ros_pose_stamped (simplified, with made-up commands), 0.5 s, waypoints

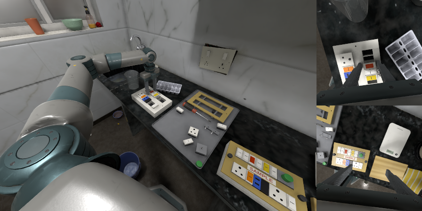R 440 -382 1090, 0 0 -100, 0 -100 0, 128. L 627 439 900, 0 0 -100, 97 -23 0, 57. Base. Camera 123 45 1387, 59 39 -71, 55 -84 0
right_pose: {position: {x: 0.4400, y: -0.3823, z: 1.0901}, orientation: {x: 1.000, y: 0.000, z: -0.001, w: 0.001}}
right_gripper: {position: 0.1280}
left_pose: {position: {x: 0.6270, y: 0.4389, z: 0.9000}, orientation: {x: 0.784, y: 0.620, z: 0.001, w: 0.002}}
left_gripper: {position: 0.0574}
base: {forward: 0.0000, left: 0.0000, turn_left: 0.000}

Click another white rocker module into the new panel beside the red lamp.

right_pose: {position: {x: 0.4399, y: -0.3821, z: 1.0900}, orientation: {x: 1.000, y: 0.000, z: -0.001, w: 0.000}}
left_pose: {position: {x: 0.6190, y: 0.3518, z: 0.9300}, orientation: {x: 0.925, y: 0.381, z: 0.000, w: 0.000}}
base: {forward: -0.0001, left: 0.0001, turn_left: 0.000}
